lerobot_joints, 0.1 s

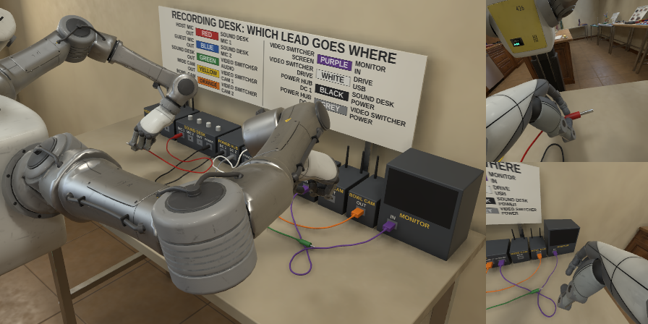R joints 124 119 -120 122 -105 55 -99, 500 -444 1092, 27 33 -91, 77 -64 0, 10, tips 17 32 122, 18 69 124, 7 47 80, -11 43 71. L joints 99 42 -117 74 -44 99 58, 535 201 970, -11 39 -91, 97 26 0, 0, tips 18 -40 122, 20 -61 123, 7 -48 67, -12 -46 60. Torso joints 700. Base. Camera -240 -939 1609, 65 60 -45, 68 -73 0
{"right_j1.pos": 124.5, "right_j2.pos": 118.9, "right_j3.pos": -119.6, "right_j4.pos": 122.3, "right_j5.pos": -105.3, "right_j6.pos": 55.3, "right_j7.pos": -99.4, "right_grip.pos": 10, "right_thumb_x.pos": 16.6, "right_thumb_y.pos": 32.1, "right_thumb_z.pos": 122.2, "right_index_x.pos": 18.4, "right_index_y.pos": 69.0, "right_index_z.pos": 123.8, "right_middle_x.pos": 7.2, "right_middle_y.pos": 47.4, "right_middle_z.pos": 79.7, "right_ring_x.pos": -10.7, "right_ring_y.pos": 43.4, "right_ring_z.pos": 71.2, "left_j1.pos": 98.8, "left_j2.pos": 42.5, "left_j3.pos": -116.7, "left_j4.pos": 74.4, "left_j5.pos": -44.1, "left_j6.pos": 98.7, "left_j7.pos": 58.2, "left_grip.pos": 0, "left_thumb_x.pos": 18.0, "left_thumb_y.pos": -39.9, "left_thumb_z.pos": 121.7, "left_index_x.pos": 20.3, "left_index_y.pos": -61.3, "left_index_z.pos": 123.2, "left_middle_x.pos": 7.3, "left_middle_y.pos": -48.4, "left_middle_z.pos": 67.0, "left_ring_x.pos": -11.6, "left_ring_y.pos": -46.2, "left_ring_z.pos": 60.0, "t1.pos": 700.2, "forward.pos": 0.0, "left.pos": 0.0, "turn_left.pos": 0.0}

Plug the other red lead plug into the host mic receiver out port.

{"right_j1.pos": 124.4, "right_j2.pos": 118.9, "right_j3.pos": -119.6, "right_j4.pos": 122.3, "right_j5.pos": -105.3, "right_j6.pos": 55.3, "right_j7.pos": -99.4, "right_grip.pos": 9, "right_thumb_x.pos": 17.1, "right_thumb_y.pos": 32.0, "right_thumb_z.pos": 122.2, "right_index_x.pos": 18.4, "right_index_y.pos": 69.0, "right_index_z.pos": 123.8, "right_middle_x.pos": 7.1, "right_middle_y.pos": 47.5, "right_middle_z.pos": 79.8, "right_ring_x.pos": -10.7, "right_ring_y.pos": 43.3, "right_ring_z.pos": 71.6, "left_j1.pos": 100.9, "left_j2.pos": 43.9, "left_j3.pos": -117.7, "left_j4.pos": 75.1, "left_j5.pos": -54.2, "left_j6.pos": 102.8, "left_j7.pos": 44.3, "left_grip.pos": 0, "left_thumb_x.pos": 20.0, "left_thumb_y.pos": -59.9, "left_thumb_z.pos": 113.7, "left_index_x.pos": 22.9, "left_index_y.pos": -42.6, "left_index_z.pos": 112.1, "left_middle_x.pos": 7.3, "left_middle_y.pos": -48.4, "left_middle_z.pos": 67.0, "left_ring_x.pos": -11.6, "left_ring_y.pos": -46.3, "left_ring_z.pos": 60.0, "t1.pos": 700.1, "forward.pos": 0.0, "left.pos": 0.1, "turn_left.pos": 0.0}
